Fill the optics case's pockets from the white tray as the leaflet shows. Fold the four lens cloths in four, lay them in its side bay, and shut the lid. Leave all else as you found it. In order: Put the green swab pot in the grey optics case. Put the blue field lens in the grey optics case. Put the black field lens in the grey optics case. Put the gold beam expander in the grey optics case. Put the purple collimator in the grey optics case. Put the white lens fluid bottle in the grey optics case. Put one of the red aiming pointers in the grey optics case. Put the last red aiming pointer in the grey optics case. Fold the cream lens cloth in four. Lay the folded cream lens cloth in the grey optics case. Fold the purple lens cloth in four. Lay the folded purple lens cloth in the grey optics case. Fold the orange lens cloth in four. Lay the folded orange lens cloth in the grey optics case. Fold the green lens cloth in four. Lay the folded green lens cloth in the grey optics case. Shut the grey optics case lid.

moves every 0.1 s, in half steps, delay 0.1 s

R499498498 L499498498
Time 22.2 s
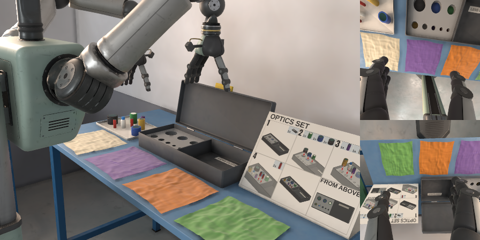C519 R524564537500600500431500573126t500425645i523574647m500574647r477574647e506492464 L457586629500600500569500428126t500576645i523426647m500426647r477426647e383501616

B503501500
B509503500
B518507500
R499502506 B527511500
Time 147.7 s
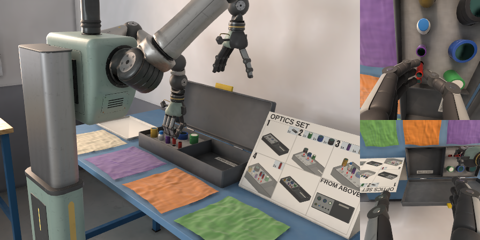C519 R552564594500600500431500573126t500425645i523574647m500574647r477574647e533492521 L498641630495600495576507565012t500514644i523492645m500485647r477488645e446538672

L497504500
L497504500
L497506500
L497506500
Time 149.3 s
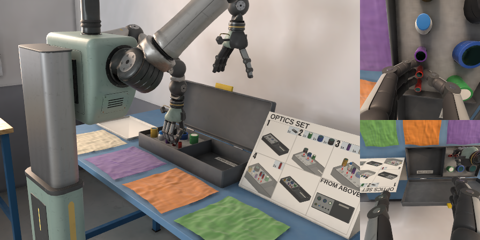C519 R552564594500600500431500573126t500425645i523574647m500574647r477574647e533492521 L497647631495600496576506565012t500514644i523492645m500485647r477488645e447541671

Lt500501500i500499500m500499500r500499500
hold
Lt500502500i500498500m500499499r500498500
Lt500502500i500498500r500498500
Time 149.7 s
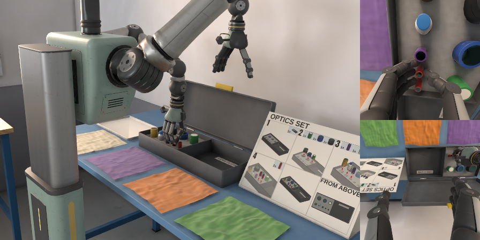C519 R552564594500600500431500573126t500425645i523574647m500574647r477574647e533492521 L497647631495600496576506565015t500516645i523491645m500483647r477487645e447541671

Lt500505500i500496500m500496500r500496500
Lt500503500i500496500m500497500r500497500
Lt500503500i500493501m500498500r500497501
Li500494501r500497501
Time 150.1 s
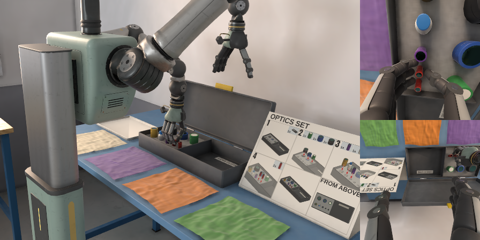C519 R552564594500600500431500573126t500425645i523574647m500574647r477574647e533492521 L497647631495600496576506565021t500519645i523486645m500480647r477484645e447541671

Li500495501
Lt500501500r500498501
hold
hold
L497488500
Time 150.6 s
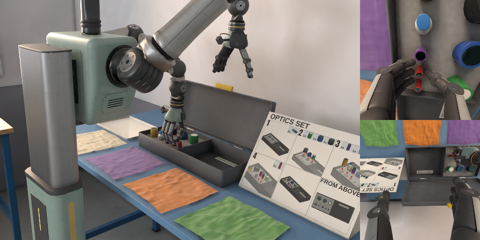C519 R552564594500600500431500573126t500425645i523574647m500574647r477574647e533492521 L497647631495600496576506565022t500520645i523482646m500481647r477481647e447541671

L497476500
L491462502
L484450505
L470444510
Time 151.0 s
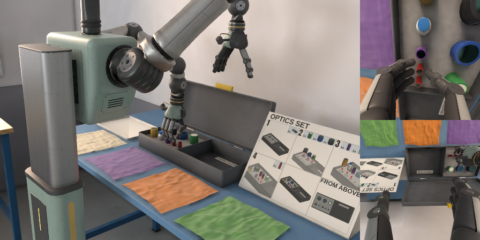C519 R552564594500600500431500573126t500425645i523574647m500574647r477574647e533492521 L497643631495600496576506565022t500521645i523482646m500481647r477481647e446538672

L455446514500496500500t500502500i500497500m500498500r500498500
L443454521502486499500t500506500i500494500m500495500r500494500
L434464526503476498500i500494500m500495500
L428472528503472498500m500496500e431486535
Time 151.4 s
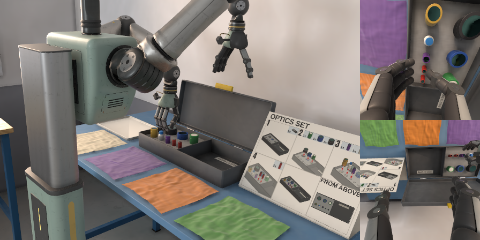C519 R552564594500600500431500573126t500425645i523574647m500574647r477574647e533492521 L487631635497600497571505571028t500523645i523478646m500478647r477478647e433531679

L427476526503470498500e429480529
L425476527503470498500e429466519
L428478525504472499500e431464515
L445482520503478500500e446480512
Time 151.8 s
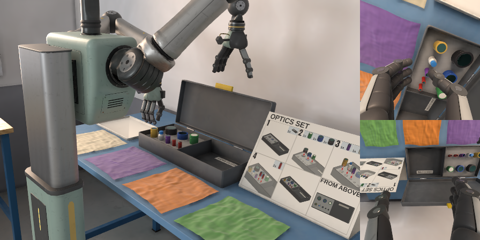C519 R551564594500600500431500573126t500425645i523574647m500574647r477574647e533492521 L471625641500600499553501585034t500526645i523475646m500475647r477475647e417524685

L461488512500484500500
L481494507500492500500
hold
hold
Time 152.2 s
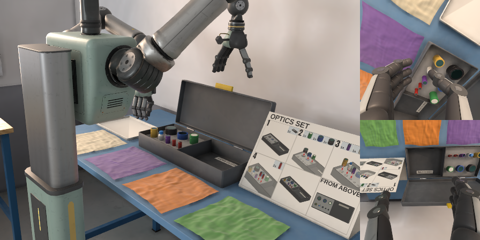C519 R551564594500600500431500573126t500425645i523574647m500574647r477574647e533492521 L464623644500600500544500590034t500526645i523475646m500475647r477475647e410524686

hold
hold
hold
B499502500
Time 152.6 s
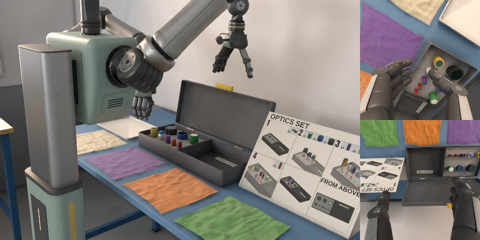C519 R552564594500600500431500573126t500425645i523574647m500574647r477574647e533492521 L464623644500600500544500590034t500526645i523475646m500475647r477475647e411524686

B496508500
B491518500
B486527500
B482535500
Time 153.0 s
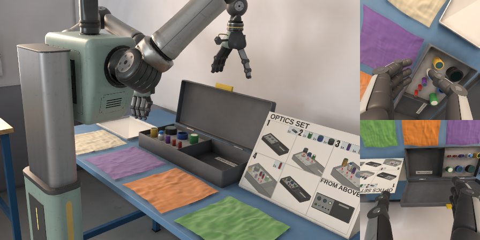C519 R548565595500600500431499573126t500425645i523574647m500574647r477574647e525492524 L460624645499600500545500590034t500526645i523475646m500475647r477475647e403524689

B478543500
B475550500
B473554500
B471557500
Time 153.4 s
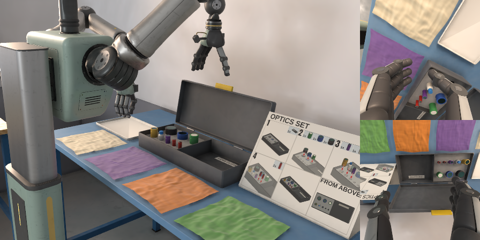C519 R525564603500600500431500573126t500425645i523574647m500574647r477574647e503492532 L438623653500600500544500590034t500526645i523475646m500475647r477475647e381523697

B470558499
B470559499
B470559500
B471556500
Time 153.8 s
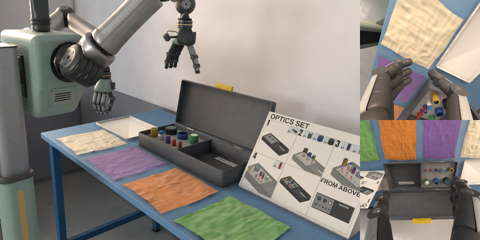C519 R498564612500600500431500573126t500425645i523574647m500574647r477574647e476492541 L411623663500600500545500589034t500526645i523475646m500475647r477475647e354523706

B473553500
B477547500
B480541500
B482534500
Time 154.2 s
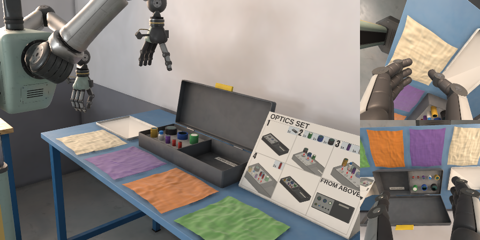C519 R476563621501600500431500573126t500425645i523574647m500574647r477574647e458492548 L388623671500600500545500589034t500526645i523475646m500475647r477475647e336524713

L504498495 B486526500
B492516500
B497507500
hold
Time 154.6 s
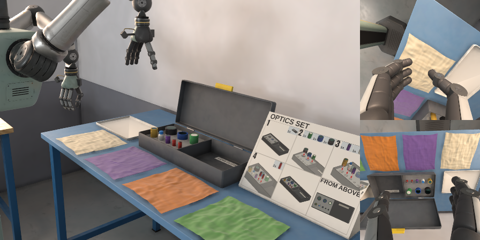C519 R462563625501600500431501573126t500425645i523574647m500574647r477574647e445492552 L375623675500600500545500589034t500526645i523475646m500475647r477475647e323523717

hold
hold
hold
hold
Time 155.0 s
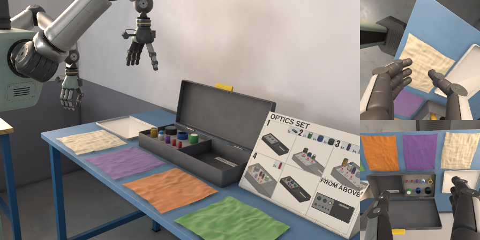C519 R465564625500600500431500573126t500425645i523574647m500574647r477574647e445492552 L377624675500600500545500589034t500526645i523475646m500475647r477475647e323523717

hold
hold
hold
hold
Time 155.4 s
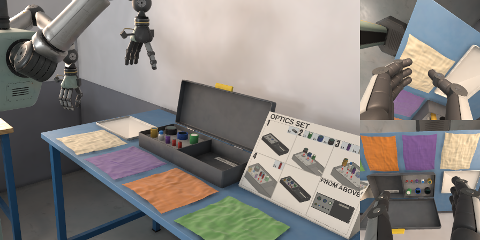C519 R463564625501600500431500573126t500425645i523574647m500574647r477574647e445492552 L376623675500600500545500589034t500526645i523475646m500475647r477475647e323523717

hold
hold
R498496494500502500500
R501496489503504500500
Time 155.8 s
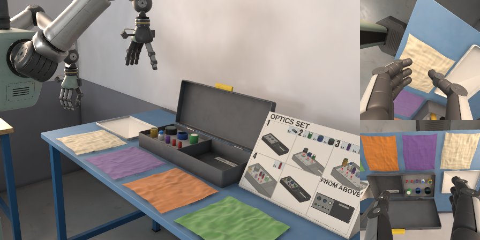C519 R464564625500600500432500573126t500425645i523574647m500574647r477574647e445492552 L376623675500600500545500589034t500526645i523475646m500475647r477475647e323523717

R505496484504504502500
R508496478504506502500
R512494473505510504500e499500473
R511494469506510505500e497500464
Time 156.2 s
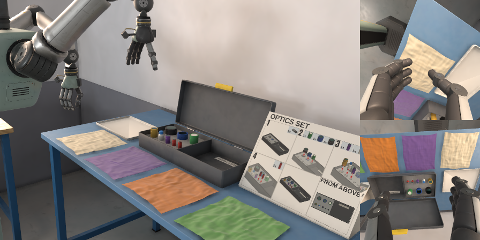C519 R466563621499600503435497576126t500425645i523574647m500574647r477574647e445493546 L376623675500600500545500589034t500526645i523475646m500475647r477475647e323523717

R510494464506512505500e499506460
R511496461509514505500e502512453
R511498459511514507500e501516446
R509502455512514509500e502520443
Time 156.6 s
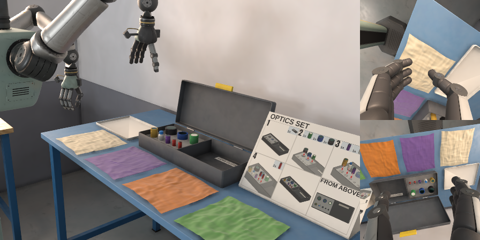C519 R468563613495599510443489581126t500425645i523574647m500574647r477574647e445495534 L376623675500600500545500589034t500526645i523475646m500475647r477475647e323523717

R505504454511514511500e501524439
R502506453513516513500e500528437
R497510457515516516500e500536434
R492514461516514518500e500544434
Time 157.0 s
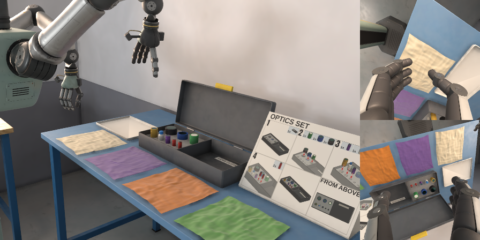C519 R470564605489598519452478585126t500425645i523574647m500574647r477574647e445500523 L376623675500600500545500589034t500526645i523475646m500475647r477475647e323523717

R487518464517512519500e500552434
R480522470519510521500e501558436
R473524478520510523500e502566440
R466526486521508524500e503576445
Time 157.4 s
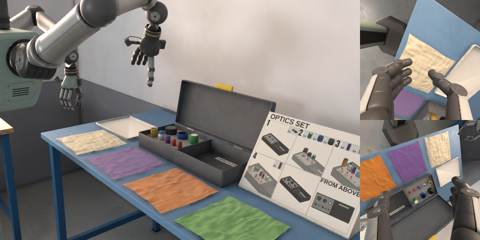C519 R467568597477591534465460585126t500425645i523574647m500574647r477574647e445512508 L376623675500600500545500589034t500526645i523475646m500475647r477475647e323524717

R460528493522506526500e502580453
R460532501521506527500e505588461
R465538507517508525500e508592471
R471544512512510521500e508586484
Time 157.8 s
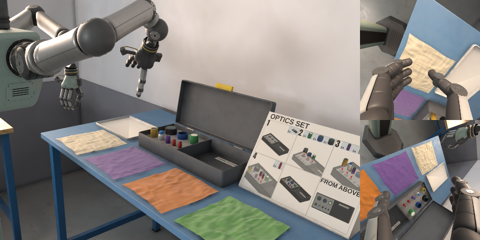C519 R459575596461577551482439577126t500425645i523574647m500574647r477574647e446536495 L376623675500600500545500589034t500526645i523475646m500475647r477475647e323524717

R473550518507510519500e509580493
R472550526503508518500e514574505
R464548535502506516500e517574515
R456546541501502517500e520570525
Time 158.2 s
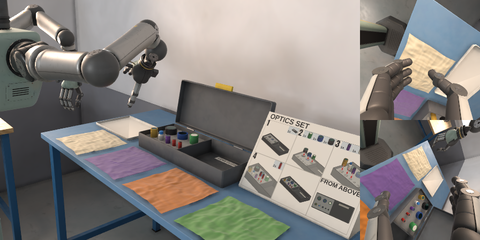C519 R453587601454568558496434575126t500425645i523574647m500574647r477574647e449554495 L377623675500600500545500589034t500526645i523475646m500475647r477475647e323524717

R444540556501498514500e528568539
R435538560500494513500e532568551
R432532563499492511500e534558560
R425526563496488508500e534550570
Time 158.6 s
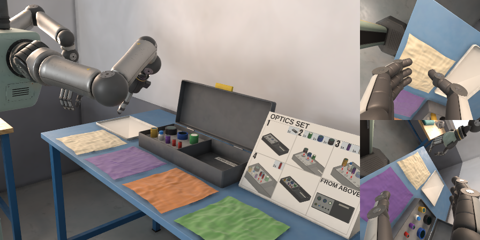C519 R444594612447563557502434575126t500425645i523574647m500574647r477574647e453565502 L377623675500600500545500589034t500526645i523475646m500475647r477475647e323524717

R421522561495486504500e536540579
R416518558493484501500e534530583
R414516552493484498500e533516586
R414516546492482493500e531504590
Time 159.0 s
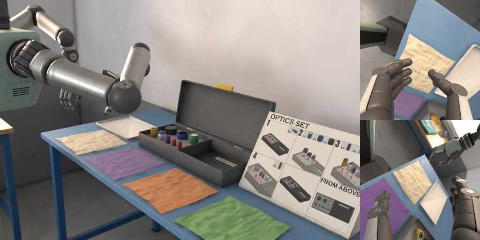C519 R424601627438563547495437578126t500425645i523574647m500574647r477574647e463574523 L377623675500600500545500589034t500526645i523475646m500475647r477475647e323524717

R415516538490480490500e529490594
R419516530490482487500e525480594
R426520522491482485500e518478589
R433524511489482483500e514470587
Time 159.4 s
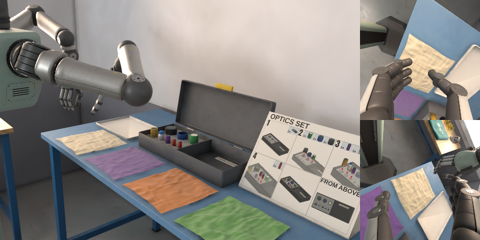C519 R407605635438571533479444580126t500425645i523574647m500574647r477574647e468571543 L376623675500600500545500589034t500526645i523475646m500475647r477475647e323523717

R442524504488484479500e511456583
R453526498489486476500e507450581
R462528494490486475500e501452573
R473528491490488475500e498446570
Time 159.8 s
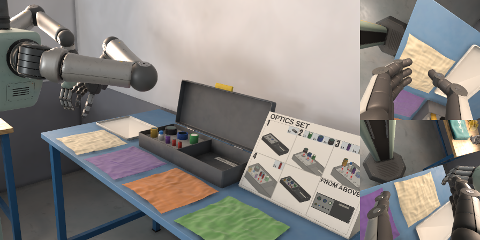C519 R396611636447583519461457581126t500425645i523574647m500574647r477574647e470561561 L376623675500600500545500589034t500526645i523475646m500475647r477475647e323523717

R483530488490488475500e493444563
R492530483492490473500e490444556
R499526483492492473500e485444552
R507524482492494473500e484446548
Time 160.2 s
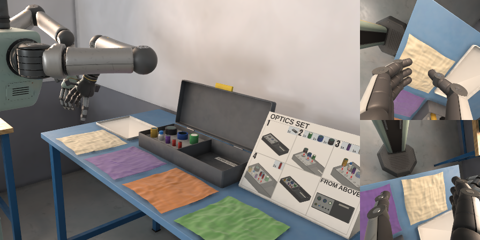C519 R393618633464593509447471580126t500425645i523574647m500574647r477574647e468548574 L376623675500600500545500589034t500526645i523475646m500475647r477475647e323523717

R512522483493494475500e483452541
R518516484494496476500e481450535
R521516484496496478500e482456529
R520512487497496480500e482462526
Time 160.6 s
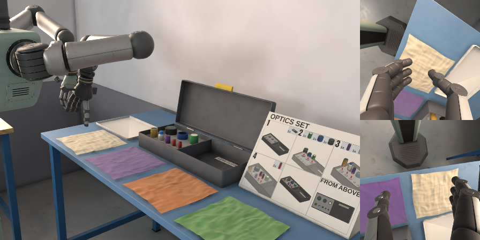C519 R396623630480598504441485579126t500425645i523574647m500574647r477574647e465540580 L376623675500600500545500589034t500526645i523475646m500475647r477475647e323524717

R520510487498498481500e483470523
R520508490498500484500e486472518
R517506489497498487500e487476515
R514504492499498488500e490484513
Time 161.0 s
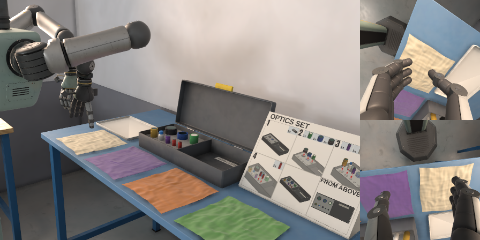C519 R402626627495600501438496578126t500425645i523574647m500574647r477574647e461531586 L376623675500600500545500589034t500526645i523475646m500475647r477475647e323523717

R511502494498500491500e492486509
R506500495e495492504
hold
hold
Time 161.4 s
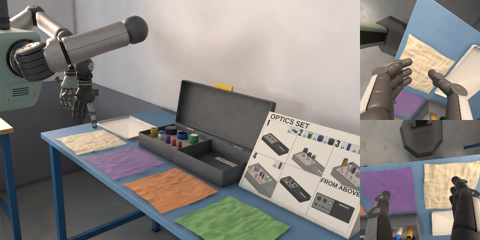C519 R404626626500600500438500578126t500425645i523574647m500574647r477574647e459529587 L376623675500600500545500589034t500526645i523475646m500475647r477475647e323523717

hold
R499498498
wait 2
R498496497
hold
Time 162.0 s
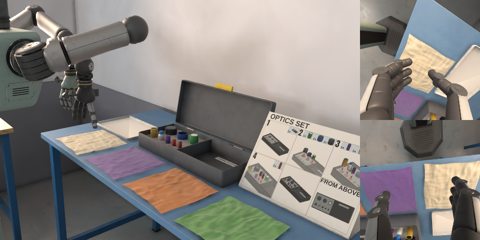C519 R404626626499600500438500578126t500425645i523574647m500574647r477574647e459529587 L376623675500600500545500589034t500526645i523475646m500475647r477475647e323523717

R498498497
hold
hold
R497504500t500502500i500498500m500498500r500498500e494494505 L496502498500494500500t500501500i500499500m500499500r500499500
R493508501t500505500i500495500m500495500r500495500e490490510 L492508496500486500500
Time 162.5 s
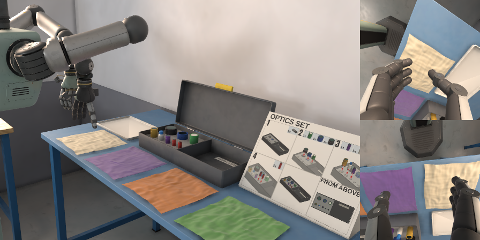C519 R404626626500600500438500578126t500425645i523574647m500574647r477574647e459529587 L376623675500600500545500589034t500526645i523475646m500475647r477475647e323523717

R488510501t500508500i500492500m500492500r500492500e488490514 L488512494500480500500
R487514503t500510500i500490500m500490500r500490500e489496519 L487516493500476500500
R488516504t500510500i500490500m500490500r500490500 L487518493500474500500
R488516504t500508500i500489500m500489500r500489500 L488516494500474500500
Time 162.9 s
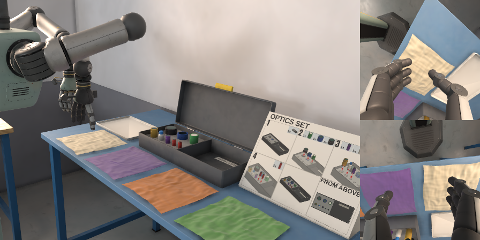C519 R402629627500600500438500578111t500434646i523563647m500563647r477563647e457527591 L374627674500600500529500596035t500527645i523474646m500474647r477474647e323526718

R487516503t500507499i500489499m500489499r500489499 L487516493500474500500
R487516503t500506499i500489499m500489499r500489499 L487516493500472500500
R487516503t500506500i500490500m500490500r500490500 L487516493500472500500
R487516503t500507499i500489500m500489500r500489500 L487516493500474500500
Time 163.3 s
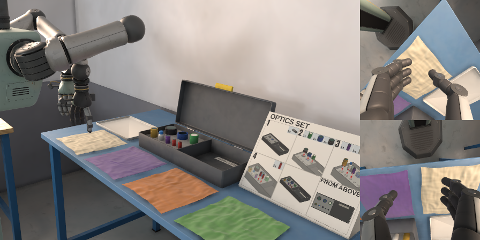C519 R399633628500600500438500578090t500442645i523550646m500550646r477550646e456530595 L371631673500600500509500600036t500527645i523474646m500474647r477474647e323530719

R487516503t500509499i500489500m500489500r500489500 L487516493500474500500
R488516504t500510500i500488500m500488500r500488500 L487518493500474500500
R488516504t500510500i500488500m500488500r500488500 L487518493500474500500
R487516503t500510500i500488500m500488500r500488500 L488516494500474500500
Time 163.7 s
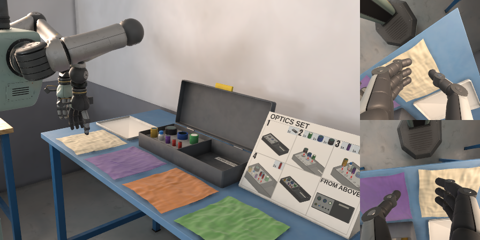C519 R397637629500600500438500578068t500451645i523537646m500537646r477537646e454533599 L369635672500600499489501599036t500527645i523474646m500474647r477474647e323533720

R487516503t500510500i500495500m500495500r500495500 L487516493500474500500e503508500
R487516503t500510500i500495500m500495500r500495500 L487516493500474500500
R488516501t500511500i500497500m500497500r500497500 L488516491500474500500
R490516503t500511500i500497500m500497500r500497500 L487518493500474500500
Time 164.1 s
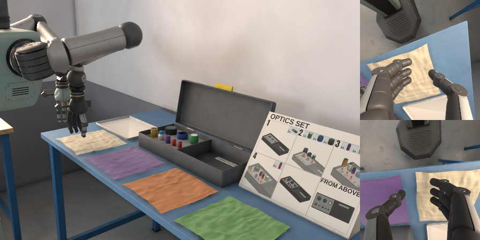C519 R394641631500600500438500578048t500462645i523528647m500528647r477528647e452536603 L366639671500600499469501595036t500527645i523474646m500474647r477474647e323536721

R490516503t500506499i500496499m500496499r500496499 L487518493500474500500
R488516501t500501500i500499500m500499500r500499500 L489516493500474500500
R490516500t500502500 L489516493501474502500
R493518501t500503499i500499500m500499500r500499500 L491518495501474502500
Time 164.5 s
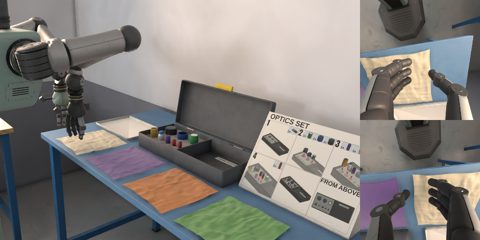C519 R392645632500600500438500578039t500469645i523525646m500525646r477525646e451539606 L364643670500600500450500587036t500527645i523474646m500474647r477474647e324539721

R493518501t500512497i500495499m500495499r500495499 L492520493500478500500
R493518501t500502500i500501500m500501500r500501500 L494520495500484500500
R494518499t500504500i500499500m500499500r500499500 L495520496500492500500
R497518500t500497502i500503501m500503501r500503501 L495520496
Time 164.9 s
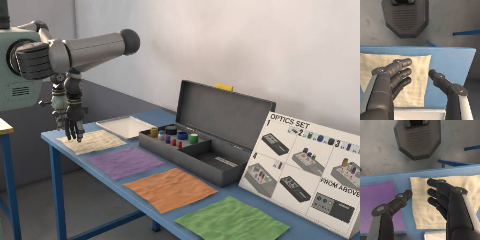C519 R391649632500600500438500578031t500475644i523524646m500524646r477524646e450543608 L362648669500600500438500579036t500527645i523474646m500474647r477474647e324543722

R499520498t500498501 L495522496
R499520498 L498522497
R499520498 L499522496
R500518497 L498522497e509510498
